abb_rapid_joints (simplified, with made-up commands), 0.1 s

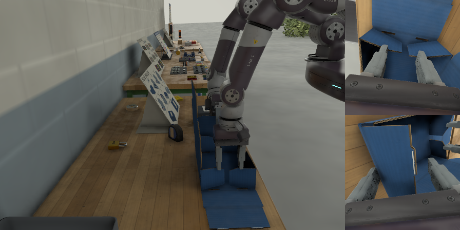R joints 4 54 24 84 70 41 -68, 476 -83 107, 5 62 -79, -2 79 62, 94. L joints -8 55 17 88 -1 21 -82, 474 132 82, -1 1 -100, 100 0 -1, 55. Torso joints 815. Base. Camera 629 848 505, 1 -94 -34, -100 0 -4
T_ROB_R: MoveAbsJ [4.4,53.8,24.4,84.4,69.7,41.3,-68.0], v10, fine, tool0;
T_ROB_R: g_MoveTo 94.0;
T_ROB_L: MoveAbsJ [-7.8,54.9,16.5,88.2,-0.5,20.8,-81.8], v10, fine, tool0;
T_ROB_L: g_MoveTo 55.5;
Set_torso [815.2];
Set_base [0.0,0.0,0.0];

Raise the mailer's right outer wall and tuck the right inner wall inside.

T_ROB_R: MoveAbsJ [5.0,54.0,24.6,84.2,69.8,41.6,-68.6], v30, fine, tool0;
T_ROB_R: g_MoveTo 93.9;
T_ROB_L: MoveAbsJ [-7.7,55.9,16.5,87.4,-0.3,20.8,-82.1], v40, fine, tool0;
T_ROB_L: g_MoveTo 56.4;
Set_base [0.1,0.1,0.0];
